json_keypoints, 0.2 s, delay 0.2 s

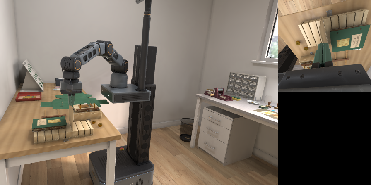R 488 445 179, 1 0 -100, 100 -2 1, 1. Base. Camera 613 1355 460, -47 -85 -23, -88 47 8
{"arm": {"points": [487.1, 444.1, 298.5, 477.9, 444.8, 178.4, 498.6, 444.4, 178.6]}, "base": [0.0, 0.0, 0.000]}

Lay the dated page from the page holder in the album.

{"arm": {"points": [484.6, 382.0, 322.3, 459.5, 404.8, 206.8, 478.9, 401.3, 203.6]}}
